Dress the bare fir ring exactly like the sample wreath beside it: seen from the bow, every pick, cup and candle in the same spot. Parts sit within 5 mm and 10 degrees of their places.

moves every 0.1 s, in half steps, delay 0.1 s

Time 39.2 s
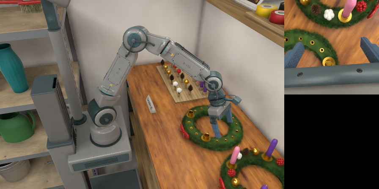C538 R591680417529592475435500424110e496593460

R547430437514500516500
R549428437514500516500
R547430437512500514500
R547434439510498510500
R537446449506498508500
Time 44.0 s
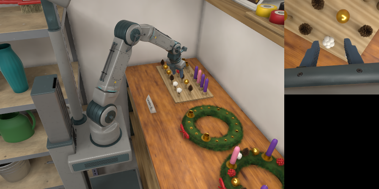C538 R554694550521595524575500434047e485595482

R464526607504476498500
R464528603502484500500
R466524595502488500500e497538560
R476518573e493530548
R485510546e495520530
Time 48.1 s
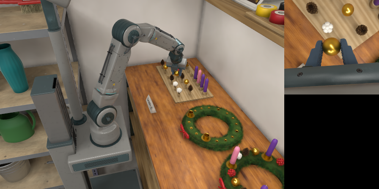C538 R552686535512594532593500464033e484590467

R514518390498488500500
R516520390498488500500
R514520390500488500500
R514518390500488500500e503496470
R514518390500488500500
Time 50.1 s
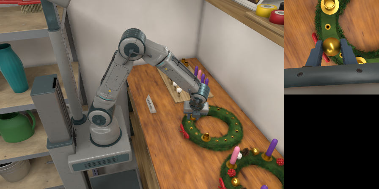C538 R563700456503594534599500490033e493590440

R500532500
R500536500
R500540500
R500536500
R500528500
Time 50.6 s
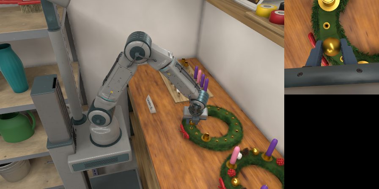C538 R563709455503594534600500490033e498593439

R498516500
hold
hold
R500502500500500500509
hold
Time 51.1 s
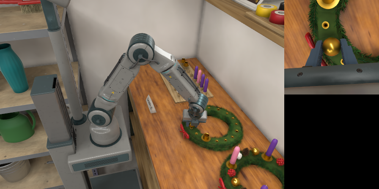C538 R563712455504594534599500490033e500594439

hold
hold
R498492498
R500480492
R498464496
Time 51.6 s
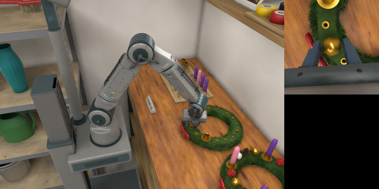C538 R563712455504594534599500490042e500594439

R498450510
R497448540500502500500
R500454574500506500500
R500464600500510500503
R500474610500512500500
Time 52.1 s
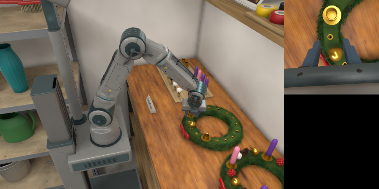C538 R563700465505594534599500487044e492590442

R499482612500514500500
R499488612500514500500
R501490614500514500500e497502546
R501492614502514500500e501506548
R501494614502514500500
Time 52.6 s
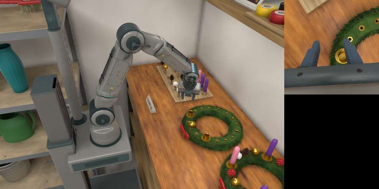C538 R562696495509594533597500475045e490589453

R499496612500514500500
R501496612500516500500
R501496612500516500500
R501496612500514500500
R501496614500514500500
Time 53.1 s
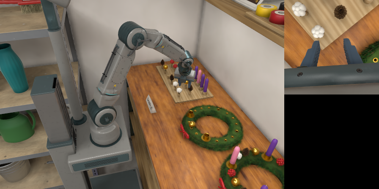C538 R562695524513594531592500462045e491592466

R501496614502514500500
R501496612502514498500
R500496610500516498500
R501498614500516500500
R501504614500514500500
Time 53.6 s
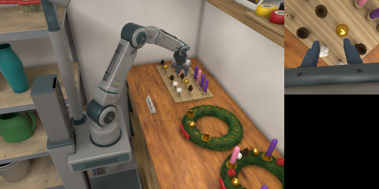C538 R562694554517594529587500450045e492599483

R501508612500512500500
R498516608502512500500e500558578
R500528600502508498500
R500534576500504498500
R501534542
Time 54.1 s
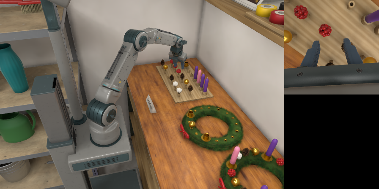C538 R561698582520594527581500442045e493613503

R502524516
R500512504502500500500
hold
hold
R500498498
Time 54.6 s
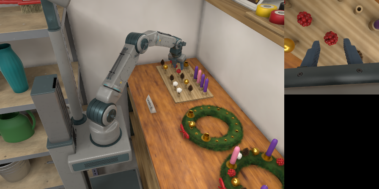C538 R561703585520594528581500441045e494619508

hold
hold
R498500498
hold
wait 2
R500510502
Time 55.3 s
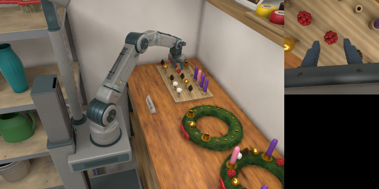C538 R561703585520594528581500441045e494619507

R502522506
R504534510
R508540512
R506536510
R506528508
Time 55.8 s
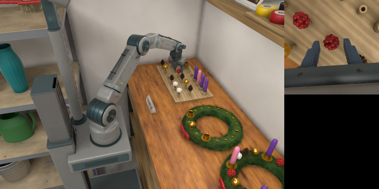C538 R562710587520594528581500441045e496623510

R502514504
hold
hold
R500498500500500500483
hold
hold
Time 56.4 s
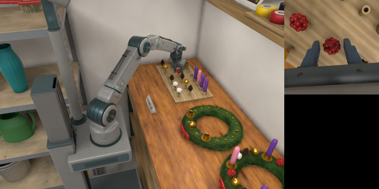C538 R563713588520594528581500441040e497625511

hold
R500492500
R500480500500500500496
R500460498
R500442498
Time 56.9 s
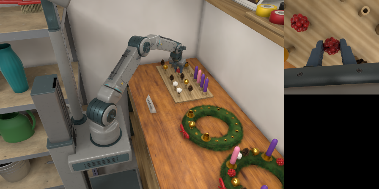C538 R563711588520594528581500441031e496625511

R502430490
R505426476500502500500
R509430456500506500500
R511440436500510500500
R514454418500514500500
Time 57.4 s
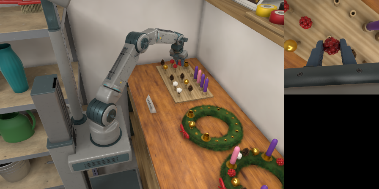C538 R564694583521594527580500440031e494616505

R518466402500518500500
R520476392500522500500
R519486388500524500500
R519494386498526500500
R521500385498526502500e483468460
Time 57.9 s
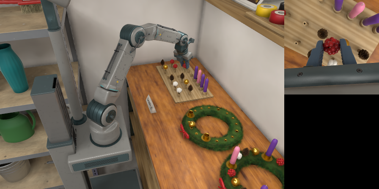C538 R568686558525594524569500427031e489602491

R521502385500524502500e485474462
R519506386500524500500e487476462
R519510386498526500500
R519512388498526500500
R519514388500524500500
